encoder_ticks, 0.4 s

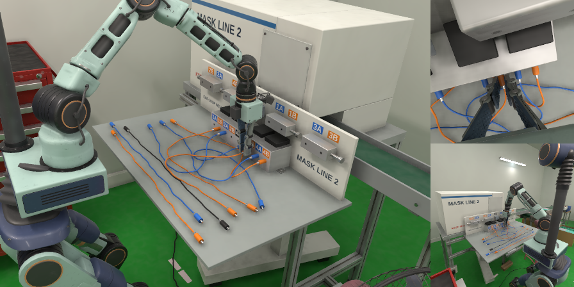R joints -21 44 -41 95 38 51 -37, 573 -74 52, 9 0 -100, 3 -100 0, 12. Torso joints 295. Base. Camera -150 -991 696, 48 73 -48, 85 -53 5
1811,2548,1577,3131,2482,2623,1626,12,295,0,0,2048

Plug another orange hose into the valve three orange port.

1826,2561,1590,3098,2499,2608,1625,0,295,0,0,2048
